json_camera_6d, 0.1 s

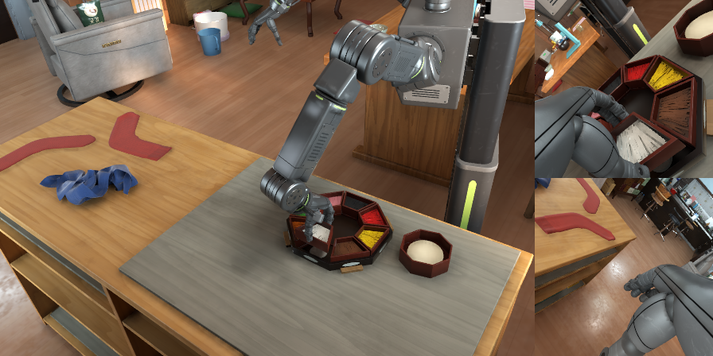R -6 -438 1512, 9 80 59, -93 -15 34, 81, tips 13 -10 103, 18 89 104, 3 90 105, -11 90 102, -24 88 86. L 117 115 1072, 9 80 59, -63 51 -59, 52, tips 12 -6 105, 20 -71 106, 5 -71 105, -8 -35 47, -18 -35 43. Base. Camera 1681, -9 -80 -59
{"right": {"position": [-0.006, -0.438, 1.512], "rotation": [-0.362, 0.581, -0.729, -0.928, -0.150, 0.341], "gripper": 0.081, "thumb": [0.013, -0.010, 0.103], "index": [0.018, 0.089, 0.104], "middle": [0.003, 0.090, 0.105], "ring": [-0.011, 0.090, 0.102], "little": [-0.024, 0.088, 0.086]}, "left": {"position": [0.117, 0.115, 1.072], "rotation": [0.774, 0.316, -0.548, -0.626, 0.506, -0.593], "gripper": 0.052, "thumb": [0.012, -0.006, 0.105], "index": [0.020, -0.071, 0.106], "middle": [0.005, -0.071, 0.105], "ring": [-0.008, -0.035, 0.047], "little": [-0.018, -0.035, 0.043]}, "base": [0.000, 0.000, 0.000]}

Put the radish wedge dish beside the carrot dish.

{"right": {"position": [-0.006, -0.438, 1.512], "rotation": [-0.362, 0.581, -0.729, -0.928, -0.150, 0.341], "gripper": 0.081, "thumb": [0.013, -0.010, 0.103], "index": [0.018, 0.089, 0.104], "middle": [0.003, 0.090, 0.105], "ring": [-0.011, 0.090, 0.102], "little": [-0.024, 0.088, 0.086]}, "left": {"position": [0.117, 0.115, 1.073], "rotation": [0.785, 0.309, -0.538, -0.613, 0.514, -0.600], "gripper": 0.038, "thumb": [0.013, -0.023, 0.103], "index": [0.020, -0.062, 0.105], "middle": [0.005, -0.062, 0.103], "ring": [-0.009, -0.035, 0.047], "little": [-0.018, -0.035, 0.043]}, "base": [0.000, 0.000, 0.000]}
